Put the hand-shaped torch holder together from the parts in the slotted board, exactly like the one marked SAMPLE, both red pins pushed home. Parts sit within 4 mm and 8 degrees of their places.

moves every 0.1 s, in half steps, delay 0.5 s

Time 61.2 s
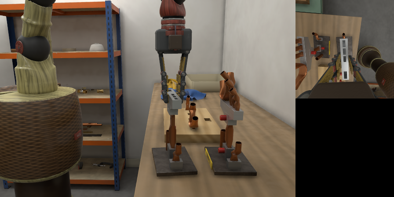C512 R522535413501600500400501494023e443419465

R497516503
R500508500
R497504503
R496504504
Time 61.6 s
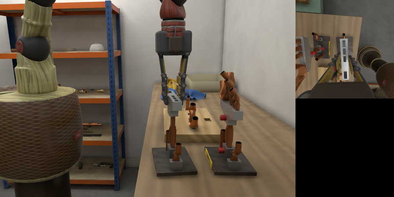C512 R522536412501600500400501494023e443420465

R497502503
R500504503
R500506503
R497504503
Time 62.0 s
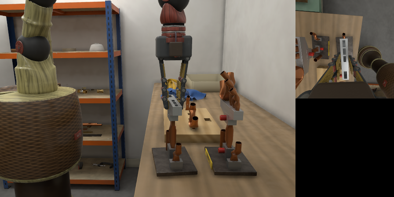C512 R522540412500600500400500494023e444421464

R497498503
R497496503
hold
hold
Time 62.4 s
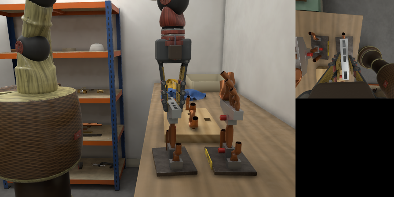C512 R522542412501600500400501494023e445421464

R499498501500498500510
R499498501500498500506
R497498503500500500500
hold
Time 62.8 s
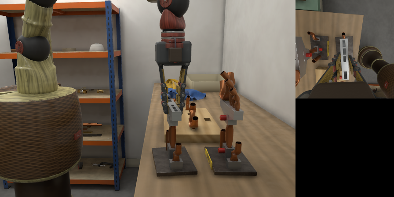C512 R522543413501600500400501494023e445422464

hold
hold
hold
hold
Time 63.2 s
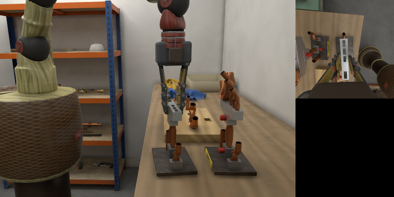C512 R522543412501600500400501494024e445422463

R497466503500500500505
R500438508500498500500
R505426538500488500500
R506442573499478501500
R512470605499468501500
R514500623501462501500
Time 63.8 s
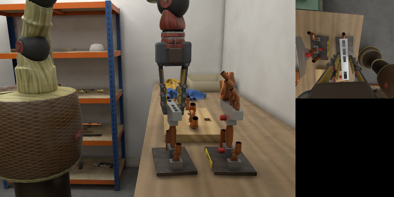C512 R522543412501600500400501494030e445422463

R515516627503458503500
R514518626501456501500
R514520626501454501500
R511520626501450501500
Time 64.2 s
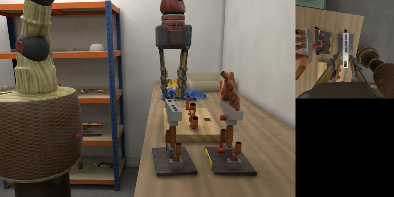C512 R523531420501600499401501486030e441416470

R514518626501448501500
R514520626504450501500
R514520626504450501500
R514520623504450501500
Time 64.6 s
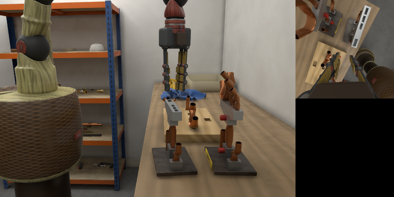C512 R526533446499600499410499457035e441413481

R514520623504450501500
R514520623504452501500
R514520623503456500500
R512520622503460500500
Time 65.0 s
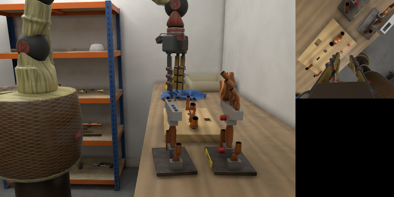C512 R530538473498600499432498427035e443413492

R511522612504466501500
R511522595504472501500
R508522566503480500500
R503520540504488499500
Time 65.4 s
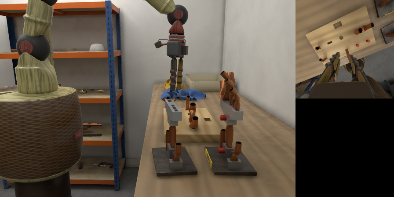C512 R533543500497600499463498407035e448415503

R500510517
hold
hold
R497498497500500500500
